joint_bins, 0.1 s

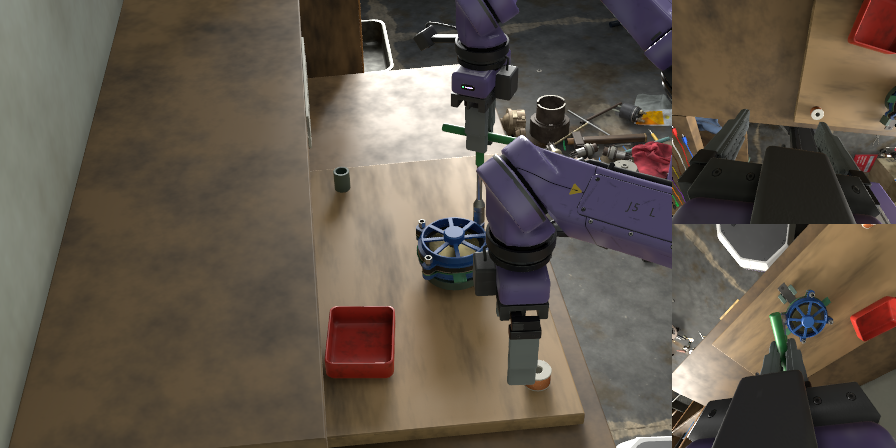R joints 136 39 74 107 -16 -113 -51, 412 -113 219, 0 1 -100, 45 89 1, 11. L joints 170 48 30 114 -14 -103 70, 410 261 206, 0 0 -100, 0 -100 0, 94. Torso joints 607. Base. Camera 538 1027 982, 6 -78 -62, -100 -1 -7

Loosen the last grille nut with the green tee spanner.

128 127 127 128 128 127 129 0 128 128 128 128 128 128 128 255 128 128 128 128
